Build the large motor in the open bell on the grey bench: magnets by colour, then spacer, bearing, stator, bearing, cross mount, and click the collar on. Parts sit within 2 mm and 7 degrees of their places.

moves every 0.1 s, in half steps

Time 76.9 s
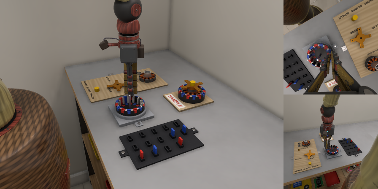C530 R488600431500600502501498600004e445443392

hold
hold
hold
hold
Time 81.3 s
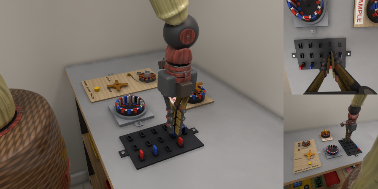C530 R521606386500600500591500542005e464449372

hold
hold
R498494498
R498482498
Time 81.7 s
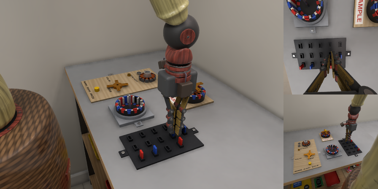C530 R521606386500600500591500542004e464449372

R494464502500498500500
R483440521500490500500
R466428545500480500500
R451438574500466500500
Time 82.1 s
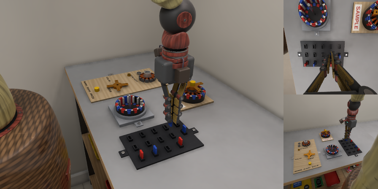C530 R518596391501600500588499548004e456442373

R437462592500458502500
R432484603500452502500
R430496605500452504500
R430498603500452504500
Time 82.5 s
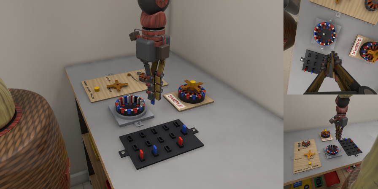C530 R505591411501600498568501573004e447439381

R431500597502454502500
R443504578502462502500
R458512556502474502500
R479522529502486502500
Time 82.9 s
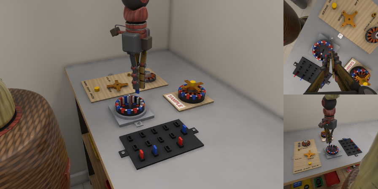C530 R493592428500600498547502588004e443440389

R494526510
R500518500
hold
hold
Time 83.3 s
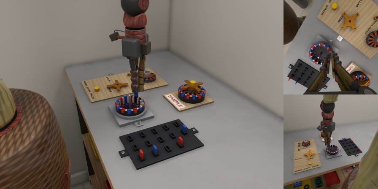C530 R493596430500600499545501589004e445442391

hold
hold
hold
hold
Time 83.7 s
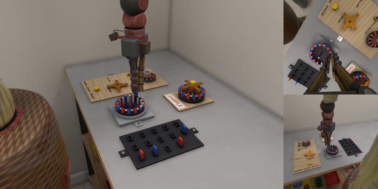C530 R493596430500600499545501589004e445442391

hold
R498498496502500500500
R498502496504500498500
R498508496504500498500
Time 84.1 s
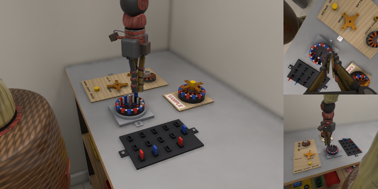C530 R493597429500600500545500589004e445442391

R498510498
R498508498
hold
hold
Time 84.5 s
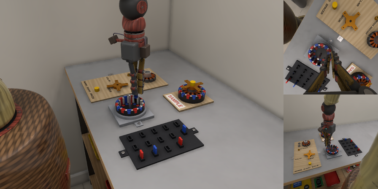C530 R493599429500600501545499589004e445443391

hold
R498504498
R498510498
R498514498
R498512498500500500510
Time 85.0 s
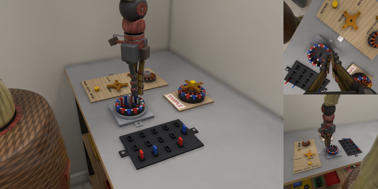C530 R492600429501600501545499589004e446444392

R498508498502500500508
hold
hold
hold
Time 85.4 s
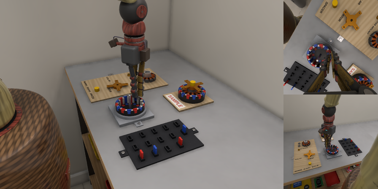C530 R492601429500600501545499589007e447444392

hold
R500494498
R500484498
R500474500
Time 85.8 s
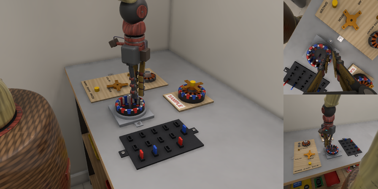C530 R493601430500600501545499589014e446444392

R502476506498500500500
R504488510
R504502510
R500514506
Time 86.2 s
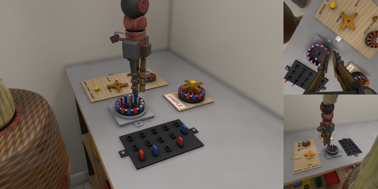C530 R494599431500600500545500589014e446443392

R498520500
R496522496
R496516496
hold
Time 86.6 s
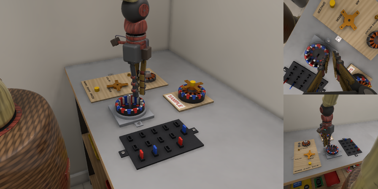C530 R494601432500600500545500589014e448445394

hold
hold
R498490500
R500470494502502500500
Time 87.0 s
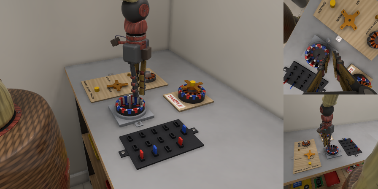C530 R494601432500600500545500589014e448445394

R501446468502508500500
R500434434500518500500
R500452400500528500500
R506478380500534500500
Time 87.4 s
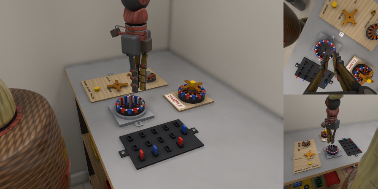C530 R494591420500600501555499584014e441438383

R509496370500536500500
R509500370498538500500
R505500370498538500500
R505498368498538500500
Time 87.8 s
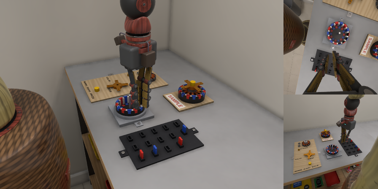C530 R496591397500600501572499569014e440435371

R505500368496538500500
R505510372496536500500
R506532396496530500500
R505552424498522498500
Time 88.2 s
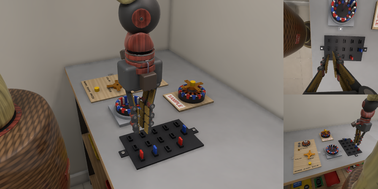C530 R498593369500600502589499546014e442436362

R502554458496512498500
R499540484
R498520498498500500500
hold
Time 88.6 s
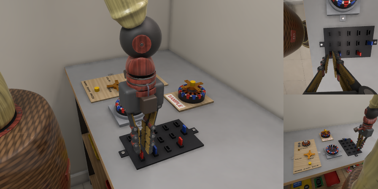C530 R498602364500600500591500541014e449440361

hold
hold
hold
hold
R498498498
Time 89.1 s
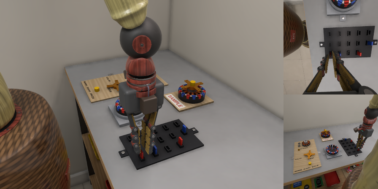C530 R498602364500600500591500542014e449440361

hold
hold
R498508498
R498518500
R498516500
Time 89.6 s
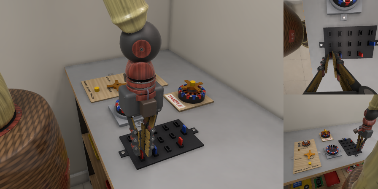C530 R498604364500600500591500542014e451441361

R498508498500500500486
R498500498
hold
hold
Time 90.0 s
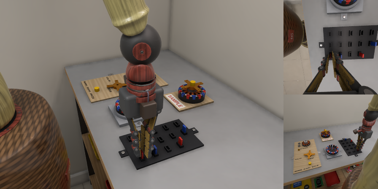C530 R498606364500600500591500542008e452442361

hold
hold
hold
hold
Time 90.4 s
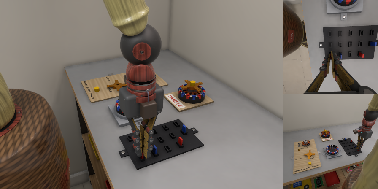C530 R498606364500600500591500542004e452442361

R498494498
R498478500
R498458508
R497434538500496500500
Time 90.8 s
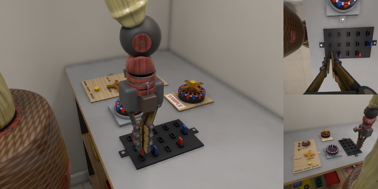C530 R498600366500600500591500542004e448440361

R495424572500492500500
R496442608500488500500
R497472630500486502500
R497492640500484504500
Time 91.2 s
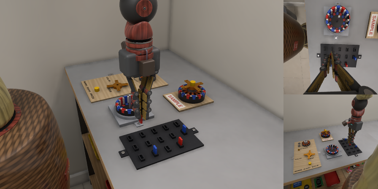C530 R497591385501600499588500548004e440435368

R497498642502484502500
R495498640504484502500
R493498634504484502500
R494502616504486502500
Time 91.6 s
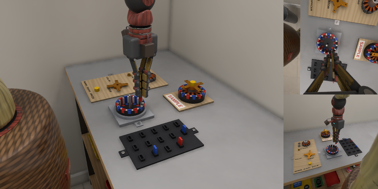C530 R497591413499600498582502558004e443438381

R495508592504490502500
R498520552
R501528518502498500500
R498522500
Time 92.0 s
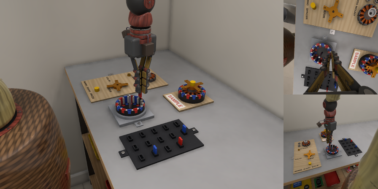C530 R496596426498600499579502562004e446442389

hold
hold
hold
hold
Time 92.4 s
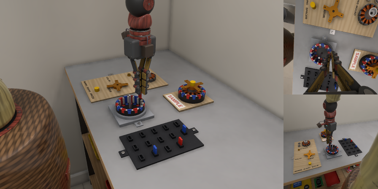C530 R496596426499600499579502562004e446442389

R500498498
hold
hold
hold
R498498498502500498500
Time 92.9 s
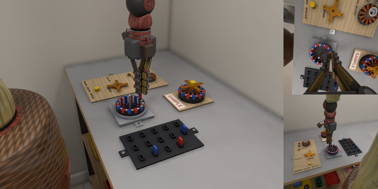C530 R496596426499600499579502562004e447442389

R498502496504500496500
R498506496504500496500
R498510496
R498508498
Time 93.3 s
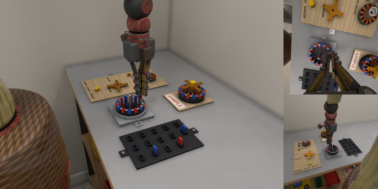C530 R496598426501600501579499562004e447443389

hold
R498498498
hold
R498498498
R498504498
R498510498
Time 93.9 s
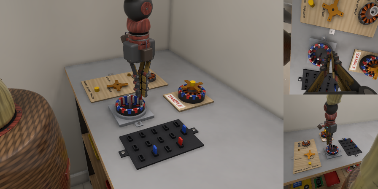C530 R496599426501600501579499562004e447443390

R498514498
R498514498500500500510
R498508498500500500508
hold
